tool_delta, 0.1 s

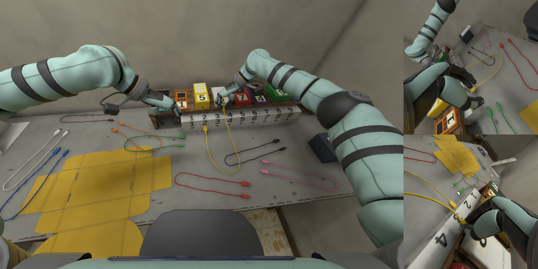R 99 410 455, 0 100 0, -99 0 -15, 6, tips 18 31 103, 16 50 106, 4 49 106. L -107 321 288, 0 100 0, -99 0 -16, 29, tips 13 -19 104, 20 -60 105, 6 -60 105. Base. Head 0 48. Camera 538, 0 81 59, 100 0 0

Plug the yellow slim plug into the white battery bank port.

R504498501500500502494t499530483i500479491m500482489 L498499501500500500499t501500500i500500500m500500500 B500500500
